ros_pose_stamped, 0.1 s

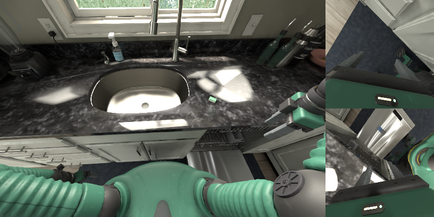R 264 -425 978, -1 -1 -100, -83 56 0, 57. L 148 475 550, 0 -1 -100, 48 -88 0, 110. Base. Camera 104 -2 1364, 58 -3 -81, -5 -100 0
right_pose: {position: {x: 0.2638, y: -0.4245, z: 0.9784}, orientation: {x: 0.470, y: -0.882, z: 0.001, w: 0.004}}
right_gripper: {position: 0.0566}
left_pose: {position: {x: 0.1482, y: 0.4754, z: 0.5504}, orientation: {x: 0.969, y: 0.246, z: -0.002, w: 0.003}}
left_gripper: {position: 0.1100}
base: {forward: 0.0000, left: 0.0000, turn_left: 0.000}

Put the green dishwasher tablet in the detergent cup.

right_pose: {position: {x: 0.3172, y: -0.3883, z: 0.9776}, orientation: {x: 0.471, y: -0.882, z: 0.001, w: 0.000}}
left_pose: {position: {x: 0.1481, y: 0.4753, z: 0.5507}, orientation: {x: 0.969, y: 0.247, z: -0.002, w: 0.003}}
base: {forward: 0.0002, left: 0.0000, turn_left: 0.000}
